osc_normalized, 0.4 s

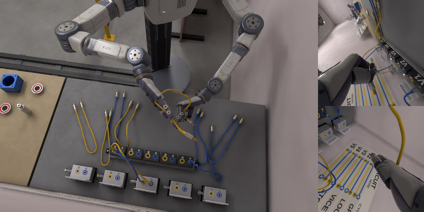R 698 -335 423, 73 -66 -19, 66 75 -5, 29, tips 56 104 74, 27 143 97, 4 153 102, -18 145 98, -40 123 85. L 686 -179 179, 81 -53 -24, 55 83 2, 0, tips 35 -65 101, 21 -42 63, 5 -41 64, -10 -38 58, -22 -37 54. Base. Camera 962 -377 1184, -36 12 -92, 34 94 -1

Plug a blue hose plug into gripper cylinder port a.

[-0.042, 0.034, -0.161, 0.353, 0.200, 0.000, 0.38, 0.000, 0.000, 0.000, 0.000, 0.000, 0.000, 0.000, 0.000, 0.000, 0.000, 0.000, 0.000, 0.000, 0.000, 0.000, 0.000, 0.000, 0.000, 0.000, 0.000, 0.000, 1.00, 0.000, 0.000, 0.000, 0.000, 0.000, 0.000, 0.000, 0.000, 0.000, 0.000, 0.000, 0.000, 0.000, 0.000, 0.000, 0.000, 0.000, 0.000]
